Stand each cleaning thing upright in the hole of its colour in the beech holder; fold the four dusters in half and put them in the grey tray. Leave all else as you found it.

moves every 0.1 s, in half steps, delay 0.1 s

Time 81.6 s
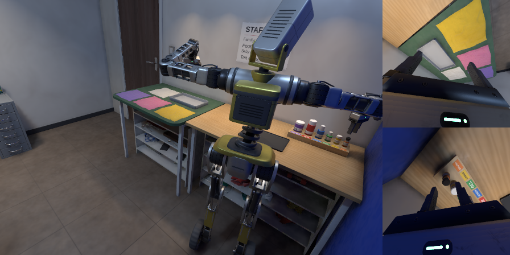C527 R752627509500600500408501461044e707563453 L502577608497595531400500491110e469552534

R456478518499492502500 L540514488494486498500
R439470526500490500500 L553518483492482497500
R428466528500486500500 L562520480492478497500
R423466525500486500500 L563520478492478497500
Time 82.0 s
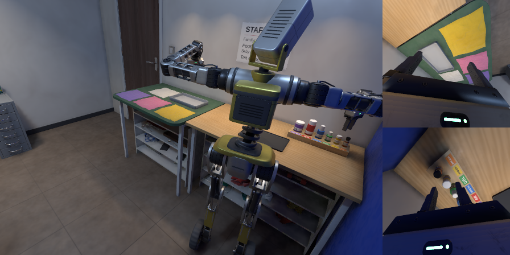C527 R741621514500600500411500455044e707562450 L512581605496596526402501480110e472553539

R422468526499486502500 L563520478492478497500
R422472526499486502500 L563522478492478497500
R420476525501484503500 L563522478493478495500
R417480523502484501500e501490506 L563520478493478495500
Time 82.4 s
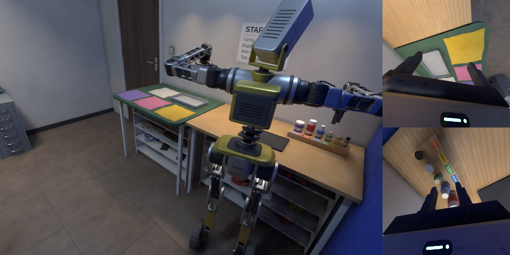C527 R724614520500600500416500445044e707561450 L526585600493598520407501464110e478555546

R415484522500484500500 L563520475493478495494
R416490520499484502500 L562522472493478495500
R416492520499484502500 L561522471492478497493
R414492519500486500500 L559520470492478497500e531502526
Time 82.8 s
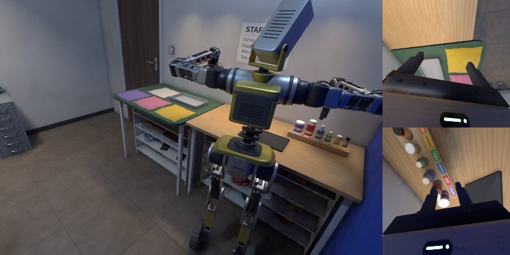C527 R705611525500600500424500435044e707560453 L539590594493599514414502448099e485557552

R413494518500484500500 L560520468493478495493
R413494518499484502500 L560520466496478495500
R414494519499484502497 L558522465496478495492
R414494519502484501500 L558520465495478497500
